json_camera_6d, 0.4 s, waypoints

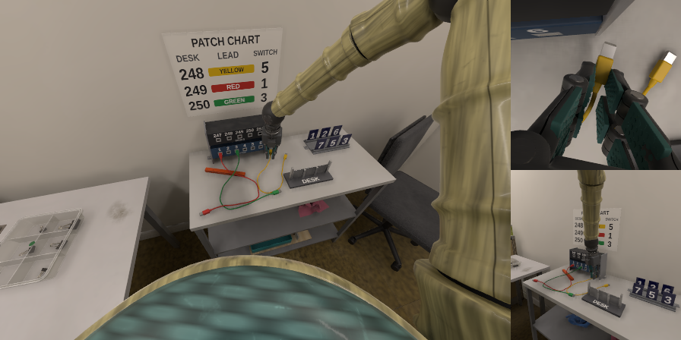R 73 -82 825, 3 55 84, 99 8 -8, 13. Camera 610, 0 -68 -73
{"arm": {"position": [0.073, -0.082, 0.825], "rotation": [0.106, -0.835, 0.541, 0.994, 0.075, -0.079], "gripper": 0.013}}

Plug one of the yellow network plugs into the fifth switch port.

{"arm": {"position": [0.058, -0.084, 0.803], "rotation": [-0.185, -0.822, 0.538, 0.983, -0.146, 0.115], "gripper": 0.000}}
